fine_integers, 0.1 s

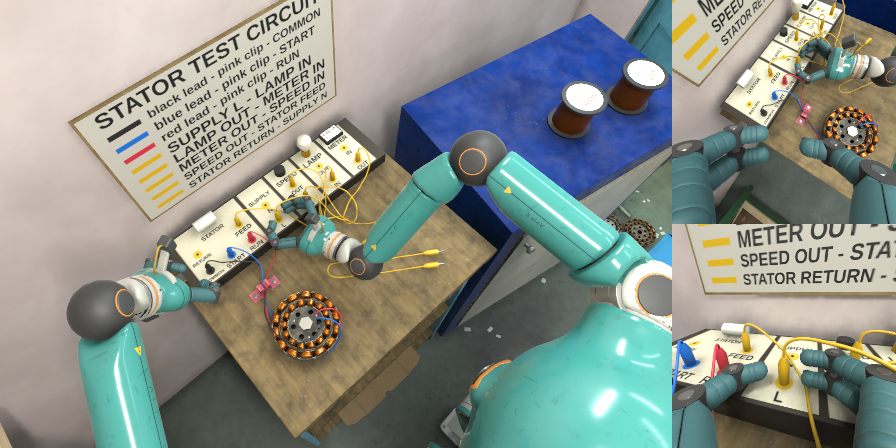R 705 -11 56, 98 15 -13, 15 -99 4, 31, tips 0 -25 130, 12 23 131, -12 24 130. L 637 214 216, 23 -46 -86, -92 -39 -4, 29, tips 0 24 130, 12 -23 131, -12 -22 131. Base. Camera 253 241 942, 34 -32 -88, -73 -68 -3
70496,-1148,5624,-23002,-2140,-20182,3108,0,-2469,13037,1151,2317,13064,-1152,2382,13044,63719,21440,21634,23232,-15591,6778,2919,0,2370,12967,1151,-2288,13106,-1152,-2229,13062,0,0,0

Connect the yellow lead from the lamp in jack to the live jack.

69448,-1269,6930,-22986,-2134,-20195,3136,0,-2391,12985,1151,2271,13128,-1151,2604,13073,63712,21432,21638,23232,-15593,6779,2942,0,2320,12975,1151,-2298,13098,-1152,-2221,13051,-6,-2,0
